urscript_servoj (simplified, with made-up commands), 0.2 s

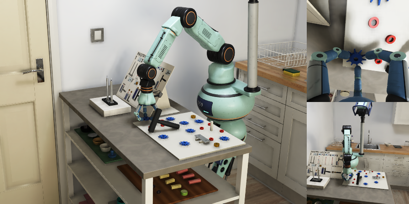R joints -12 42 93 -2 40 -56, 524 117 890, 0 0 -100, 34 94 0, 41, tips 0 -29 132, 24 14 131, -24 14 131. Torso joints 308. Base. Camera 1498 1942 1717, -46 -82 -33, -88 48 1
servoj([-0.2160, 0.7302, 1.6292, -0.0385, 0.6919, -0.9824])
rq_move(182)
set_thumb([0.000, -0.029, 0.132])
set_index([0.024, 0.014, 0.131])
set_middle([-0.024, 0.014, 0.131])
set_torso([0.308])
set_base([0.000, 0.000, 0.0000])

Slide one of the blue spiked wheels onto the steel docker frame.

servoj([-0.1614, 0.6728, 1.6228, -0.0283, 0.7569, -1.0453])
rq_move(209)
set_thumb([0.000, -0.025, 0.131])
set_index([0.018, 0.010, 0.129])
set_middle([-0.018, 0.011, 0.129])
